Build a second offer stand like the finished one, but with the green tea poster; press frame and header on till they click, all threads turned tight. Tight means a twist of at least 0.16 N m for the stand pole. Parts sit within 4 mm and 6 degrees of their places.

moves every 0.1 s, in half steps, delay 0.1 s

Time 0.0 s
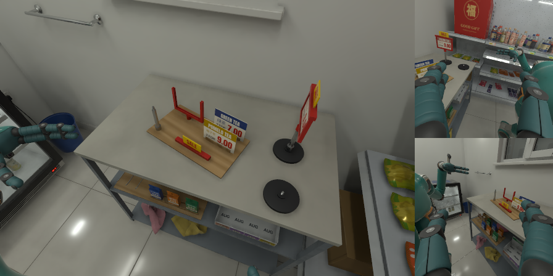C549 R503606251449507586585492552126t500425646i512574647m488574647e521654147 L413590313598507479480487403126t500575645i512426647m488426647e326655316

hold
L502496506500500503500
L505490514499502506500
L510484523497504510500
L513478533495504514500
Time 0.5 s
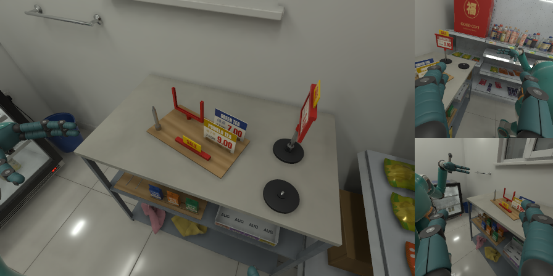C549 R503606251449507586585492552126t500425646i512574647m488574647e521654147 L414589315597509478479485403126t500575645i512426647m488426647e326652318

L512478536495504514500
L511482527496504511500
L507488515
L502496506
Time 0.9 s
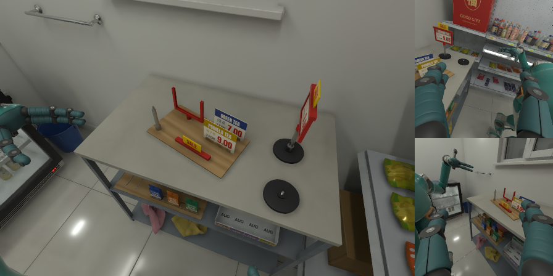C549 R503607251449507586585492552126t500425646i512574647m488574647e521654147 L416585322595517474478480405126t500575645i512426647m488426647e325641325

hold
hold
hold
B504500496
B516500484
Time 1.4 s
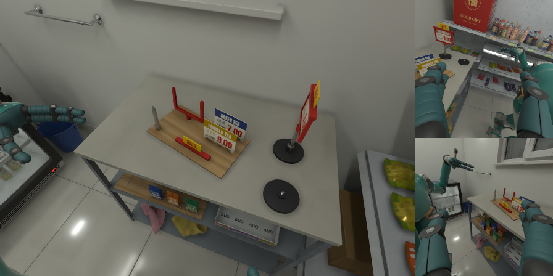C549 R503606251449507586585492551126t500425646i512574647m488574647e521654147 L416585322595517474478480404126t500575645i512426647m488426647e326640327

B531499470
B544498457
B553497449
B556497445
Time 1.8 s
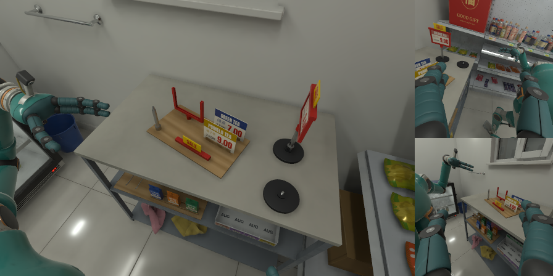C549 R513606252456507590589492544126t500425646i512574647m488574647e523654147 L432585330593517467470480407126t500575645i512426647m488426647e342640342

B555497446
B549497452
B538498462
B524499475
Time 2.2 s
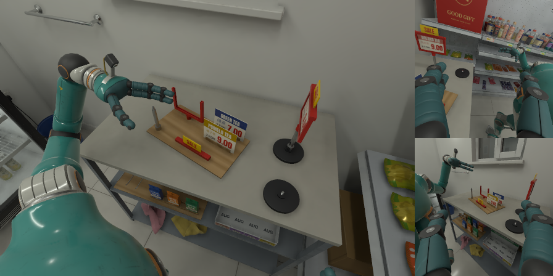C549 R534607254471507596595492529126t500425646i512574647m488574647e526654148 L468585343586517452455480413126t500575645i512426647m488426647e380640369

B509500490
hold
hold
hold
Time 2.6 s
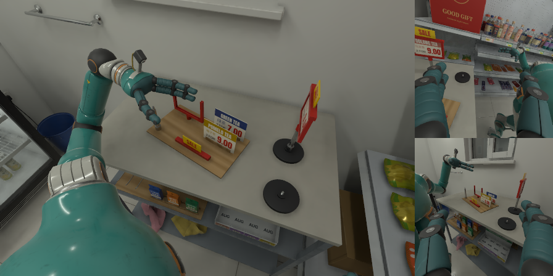C549 R539607253476507597596492525126t500425646i512574647m488574647e527654148 L477585345584517448451480415126t500575645i512426647m488426647e391640375

hold
hold
hold
L498498499
R500490500e500494503 L498490499e513498502
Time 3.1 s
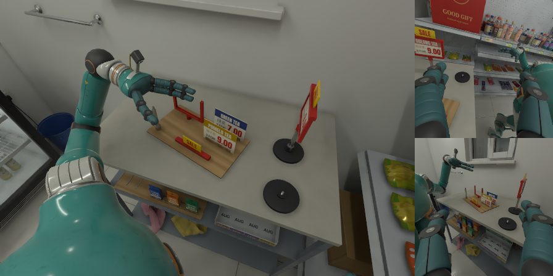C549 R539606252476507597596492525126t500425646i512574647m488574647e527654148 L476585345584517448451480415126t500575645i512426647m488426647e390640375

R498472499501500498500e501480506 L498472499501500498500e526490504
R498456499e501466506 L498456499e529474504
R498448499501500498500e502456504 L497446498501500498500e526462504
R498442499e506450502 L497444498e522456504
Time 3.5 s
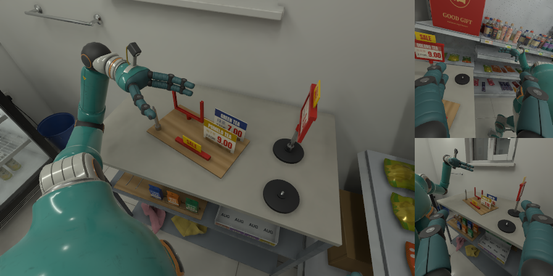C549 R539600252476506597596491525126t500425646i512574647m488574647e528649149 L476579345584516448451481415126t500575645i512426647m488426647e395637376

R498448499e502454501 L500450497e517456500
R498456499501500498500e496458502 L500456497e511460495
R498460499e492460501 L498460499501500498500e509464491
R500464500e492460501 L500464500e507466487
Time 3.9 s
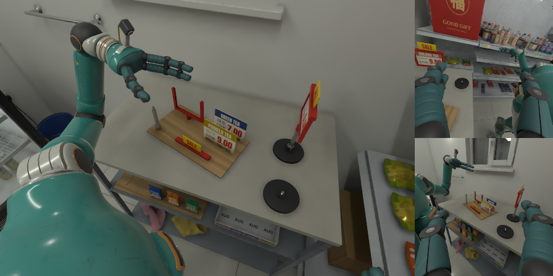C549 R538587252475506597596489525126t500425646i512574647m488574647e528637149 L475566344584516448451482415126t500575645i512426647m488426647e399625375

R502468501499500502500e490460500 L503468502499500502500e505466486
R503480502498500503500e484466501 L506480505e502474480
R505498504498500503500e487482501 L508500506499500504500e503490482
R505508504496500502500e494498498 L505508504
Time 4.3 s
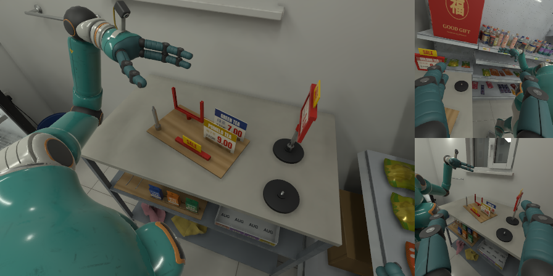C549 R538581252475506597596490525126t500425646i512574647m488574647e526631149 L476560345584516448451482415126t500575645i512426647m488426647e400620373

L503506502
hold
hold
E500510
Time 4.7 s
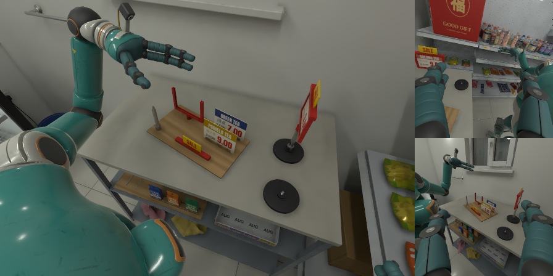C549 R539583253475507597596492525126t500425646i512574647m488574647e526630150 L477561345584517448451481415126t500575645i512426647m488426647e400621372

hold
hold
hold
hold
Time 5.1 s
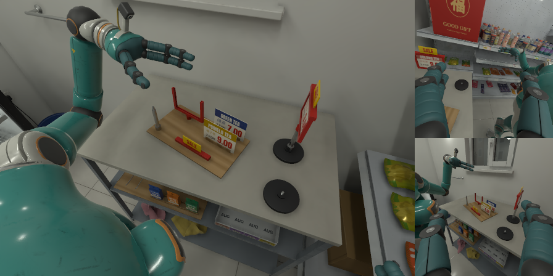C549 R539583253475507597596492525126t500425646i512574647m488574647e526630149 L477561345584517448451481415126t500575645i512426647m488426647e400621372

hold
E500501
E504512
E512531
E518545
E517541
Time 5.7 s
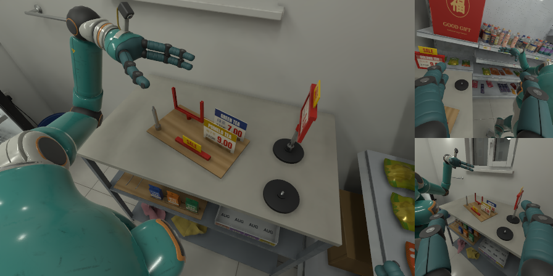C549 R539583253475507597596492525126t500425646i512574647m488574647e526630149 L477561345584517448451481415126t500575645i512426647m488426647e400621372

hold
hold
hold
hold
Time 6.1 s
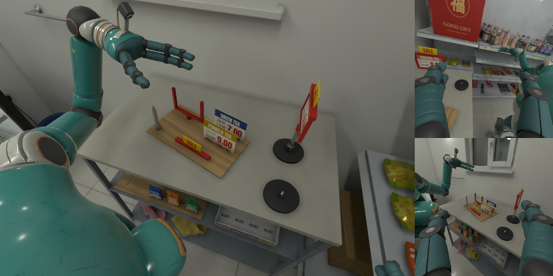C549 R539583253475507597596492525126t500425646i512574647m488574647e526630149 L477561345584517448451481415126t500575645i512426647m488426647e400620372

hold
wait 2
L507494498499498507500t500492500i500509500m500509500
L514486496500494516500t500488500i500512500m500512500
L522480495502492523500t500489500i500511500m500511500
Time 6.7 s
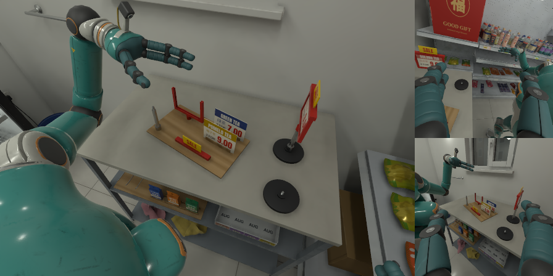C549 R539583253475507597596492525126t500425646i512574647m488574647e526630149 L477560345584519449452480415126t500573646i512428647m488428647e400619373

L527478496502490528500t500491500i500511500m500511500
L527478496504488532500t500493500i500511500m500511500
L528480498506486534500t500494500i500511500m500511500
L526482501506486534500t500494500i500511500m500511500
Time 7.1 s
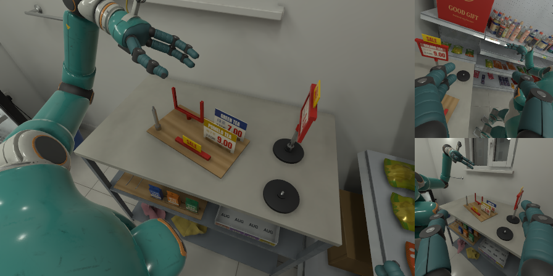C549 R539583253475507597596492525126t500425646i512574647m488574647e526630149 L483556344581537455464472411099t500560646i512443647m488443647e398599379

L523486504504486532500t500494500i500511500m500511500
L522492505505486528500t500493500i500511500m500511500
L518496507506486526500t500492500i500511500m500511500
L514498509506488524500t500491500i500512500m500512500e506426490
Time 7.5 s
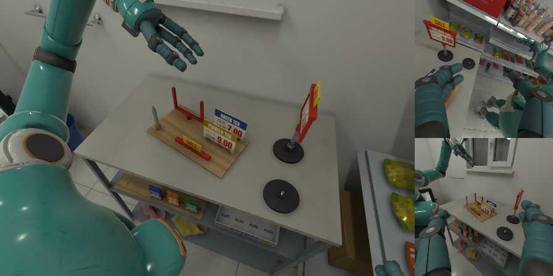C549 R539583253475507597596492525126t500425646i512574647m488574647e526630149 L488554345574558465481469407079t500553646i512456647m488456647e396574379

L512502513506488524500t500491500i500511500m500511500e525452498
L513508516508486528500t500491500i500505500m500505500e549472507
L513514519509484529500t500491500i500504500m500504500e556478508
L509520523511484530500t500489500
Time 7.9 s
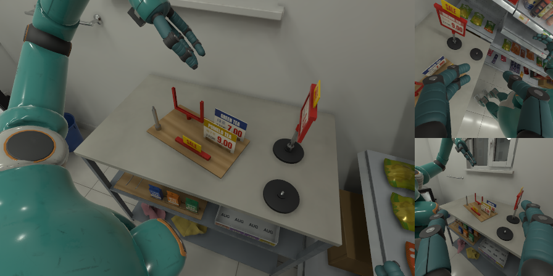C549 R539583253475507597596492525126t500425646i512574647m488574647e526630149 L491555348564573475496471404057t500542646i512468647m488468647e401562379

L502526528511482530500t500491498i500509498m500509498
L497536534512482529500t500497500i500501500m500501500
L492544540512482529500t500498500i500499500m500499500
L486554548511480527500
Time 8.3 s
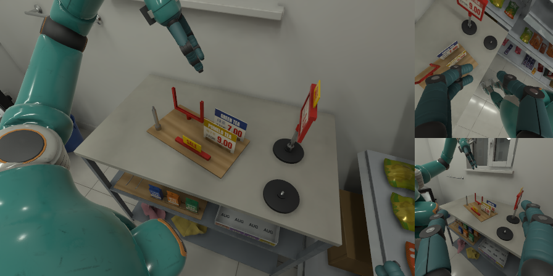C549 R539583253475507597596492525126t500425646i512574647m488574647e526630149 L491561355547587489514480403041t500532645i512473646m488473646e411560380

L479564553511478527500e481496497
L471570556511480525500e465494494
L464572558510480522500e460502495
L459576557507480519500
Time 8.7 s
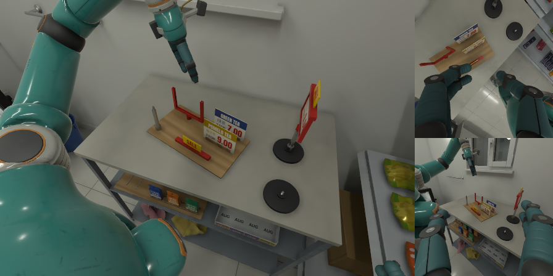C549 R539582252475507597596492525126t500425646i512574647m488574647e526630149 L485577368527596504534494406044t500531646i512470647m488470647e406559379

L458574556504482517500
L457574558503482515500
L452574556501482514500
L448572555498482512500
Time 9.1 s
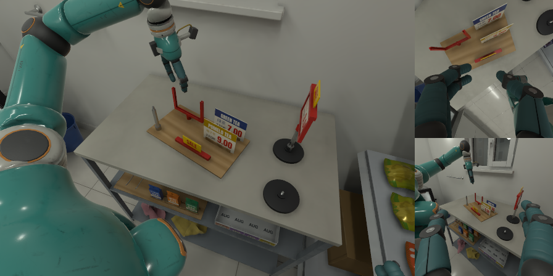C549 R539583253475507597596492525126t500425646i512574647m488574647e525630149 L477592380515598509546501411044t500531646i512470647m488470647e399561378

L446570554498482509500
L446570554496480507500
L445568553494480508500
L440566552491480508500
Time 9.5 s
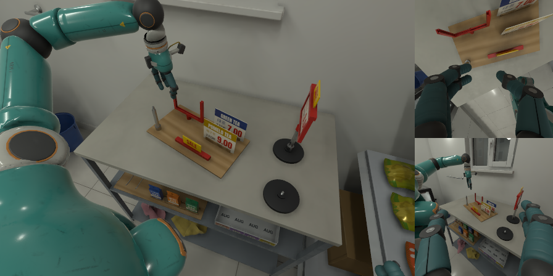C549 R539583252475507597596492525126t500425646i512574647m488574647e525630149 L465608392506599508559503419044t500531646i512470647m488470647e389560375

L441562547489480507500
L452548538490484505500
L465532526493488502500
L482516511
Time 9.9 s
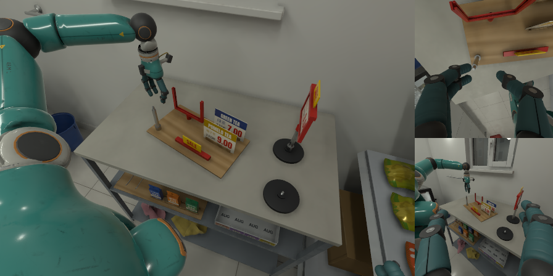C549 R539583253475507597596492525126t500425646i512574647m488574647e525630149 L453621402500600501569500428044t500531646i512470647m488470647e385560372

L495504503500498500500
L500500500
hold
L500502500t500495500i500504500m500504500
L494518498i500505500m500505500
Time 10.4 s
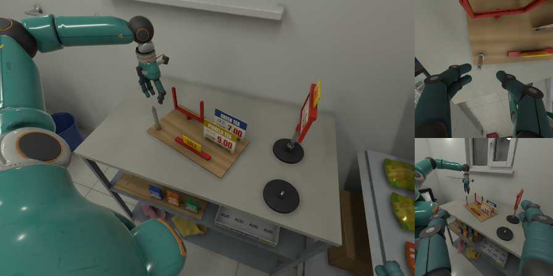C549 R539583253475507597596492525126t500425646i512574647m488574647e526630149 L451623404500600500571500430044t500531646i512470647m488470647e384559372

L487538497t500494500i500505500m500505500
L484560497t500498500i500501500m500501500
L487574497t500491498i500506499m500506499
R500500500 L493564499t500499500i500502500m500502500
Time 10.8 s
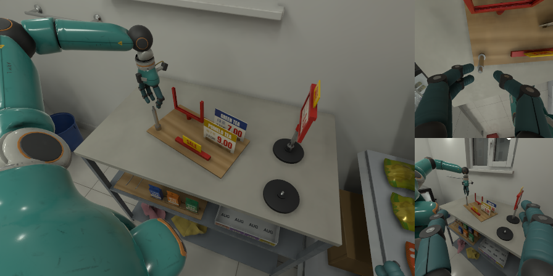C549 R539583252475507597596492525126t500425646i512574647m488574647e526630149 L448631403500600500571500430034t500526646i512475647m488475647e383559371

L498542499t500493498i500506499m500506499
L498520499t500503500i500500501m500500501
Li500499500m500499500
L500500500t500504501
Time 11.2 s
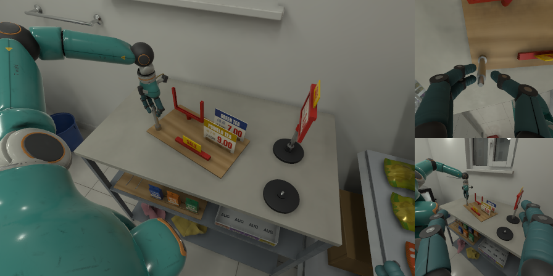C549 R539583253475507597596492525126t500425646i512574647m488574647e525630149 L447641403500600500571500430024t500521644i512479646m488479646e383562372

Li500499500m500499500
Lt500497501i500504500m500504500
Lt500496500
Lt500495500i500505500m500505500
Lt500495500i500505500m500505500
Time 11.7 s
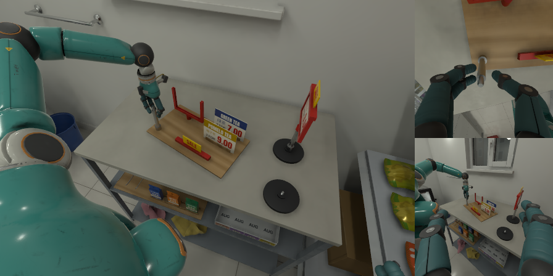C549 R539583252475507597596492525126t500425646i512574647m488574647e525630149 L447641403500600500571500430025t500522646i512480646m488480646e383562372

Lt500495500i500505500m500505500
Lt500495500i500505500m500505500
Lt500495500i500505500m500505500
Lt500495500i500505500m500505500
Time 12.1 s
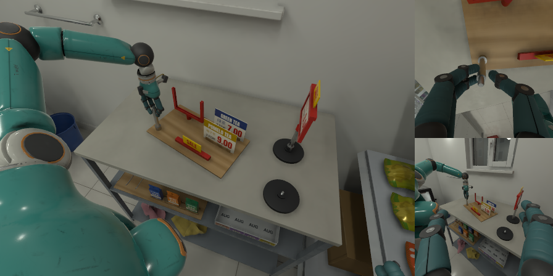C549 R539583252475507597596492525126t500425646i512574647m488574647e525630149 L447641403500600500571500430014t500516645i512485646m488485647e383562372

Lt500499500i500501500m500501500
Lt500493497i500505498m500506498
Lt500486493i500510495m500510495
Lt500483491i500513494m500513494
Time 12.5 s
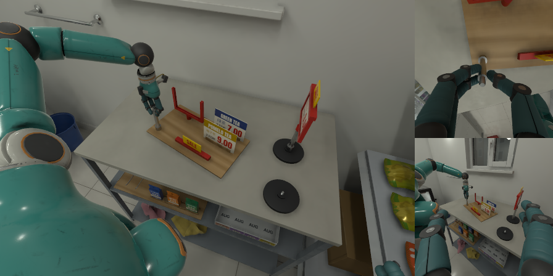C549 R539583252475507597596492525126t500425646i512574647m488574647e525630149 L447641403500600500571500430008t500513645i512488647m488488647e383562372

L500498500t500485493
L500488500t500485493i500512495m500512495
L500474500
L503454500
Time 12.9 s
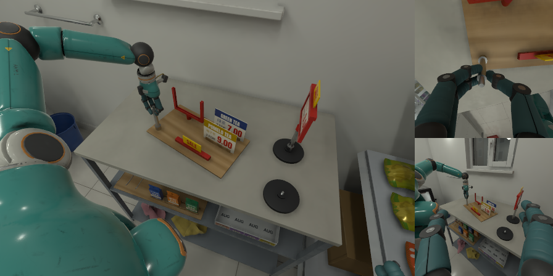C549 R539583253475507597596492525126t500425646i512574647m488574647e525630149 L447640403500600500571500430004t500511644i512489646m488490646e383561372

L508434496
L524422487
L540424474502494501500
L548450468500470503500
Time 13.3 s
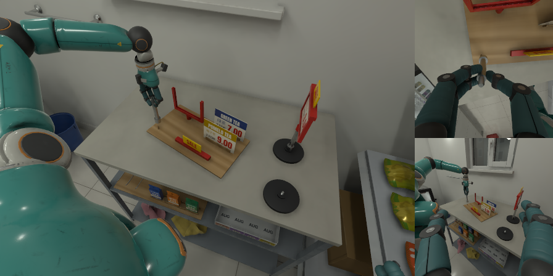C549 R539582252475507597596492525126t500425646i512574647m488574647e525630149 L451625401500600500572500430004t500511644i512489646m488490646e384559372

L551476467499446502500
L563492459500436500500
L578496448502436501500
L585498443502436501500e574538531
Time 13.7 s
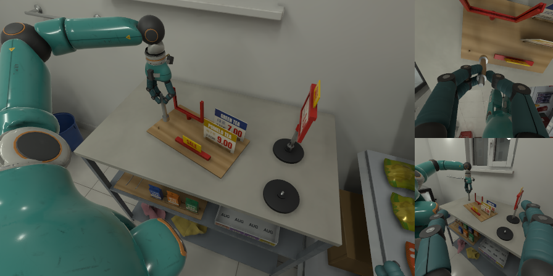C549 R539583253475507597596492525126t500425646i512574647m488574647e525630149 L462620394499600499591500458004t500511644i512489646m488490646e390564376

L588498443500436500500e576530525
L585498443500438500500
L585498443500438500500
L585498443500436500500
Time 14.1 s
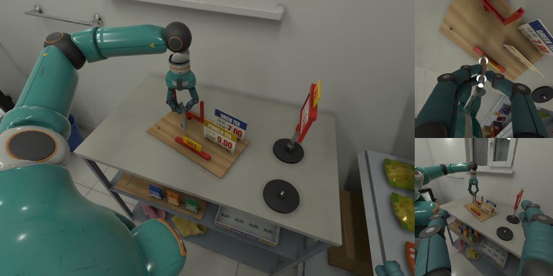C549 R539582253475507597596492525126t500425646i512574647m488574647e526630149 L480619381499600499600501504004t500511644i512489646m488490646e407572382

L585498443502436501500
L585498443502438501500
L585498443501438498500
L585498443501438498500
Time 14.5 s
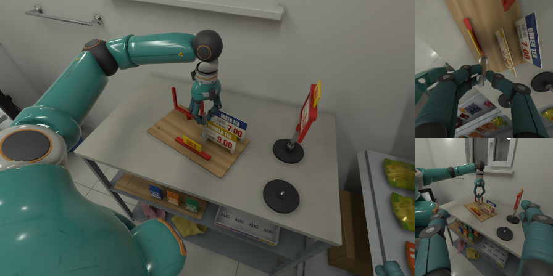C549 R539583253475507597596492525126t500425646i512574647m488574647e526630149 L499619368499600498587502550004t500511644i512489646m488490646e429576382

L584498441500438500500e590498477
L586498442500438500500e586480470
L585498443501436498500e582478465
L585498443501436498500e582488459
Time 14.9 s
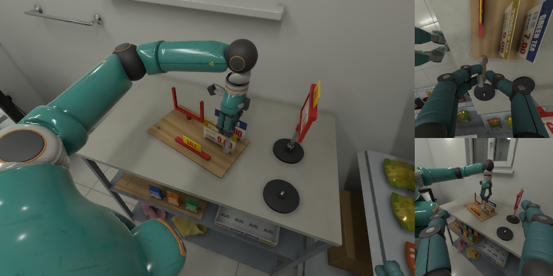C549 R539583253475507597596492525126t500425646i512574647m488574647e526630149 L518619356499600497555503584004t500511644i512489646m488490646e449575377

L585500443501438498500
L585498443501438498500
L583496442500438497500
L582498444500438497500
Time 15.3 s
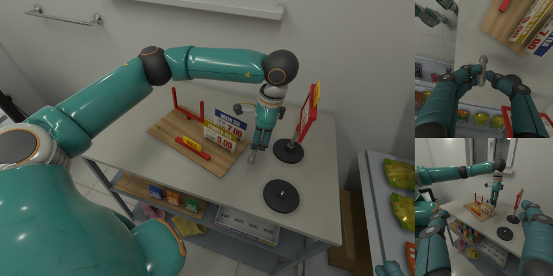C549 R539583253475507597596492525126t500425646i512574647m488574647e525630149 L537618343500600497510503599004t500511644i512489646m488490646e467573366

L581498445501438498500
L567504455500436500500
L554514464500438500500
L546538471501462498500
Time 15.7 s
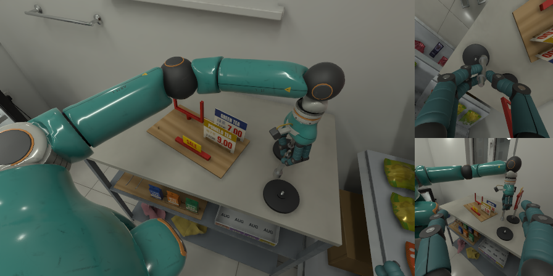C549 R539583252475507597596492525126t500425646i512574647m488574647e525630149 L554619331501600497462503593004t500511644i512489646m488490646e483572351

L540560474
L524562484
L509548492
L501526498
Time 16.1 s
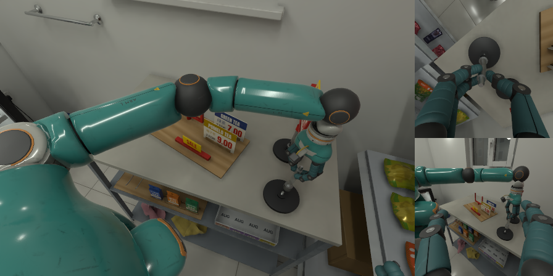C549 R539583252475507597596492525126t500425646i512574647m488574647e526630149 L563631326501600497447503585004t500511644i512489646m488490646e489578342

hold
hold
hold
hold
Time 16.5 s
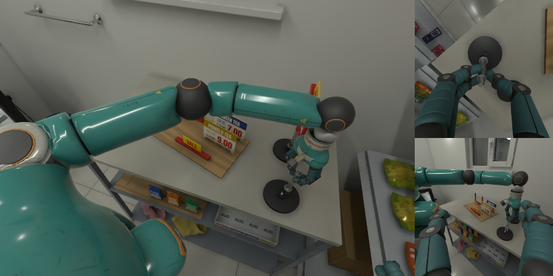C549 R539583252475507597596492525126t500425646i512574647m488574647e525630149 L563633326501600497447503585004t500511644i512489646m488490646e489579342

L496502502498500499500
L493506502
L492508504498500499500
L493508502498500499500
